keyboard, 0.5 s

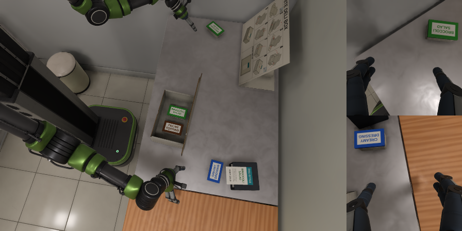R 6 1000 39, 39 91 -10, -26 0 -97, 124, tips 0 -71 145, 12 70 146, -12 70 147. L 56 999 927, 31 91 26, 66 0 -75, 124, tips 0 71 146, 12 -70 146, -12 -70 147. Base. Camera 1084, -2 94 34, 100 2 0

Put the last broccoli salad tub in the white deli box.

R> d3 f2 x1 L> d3 f2 x1 B 87 12 -0.8
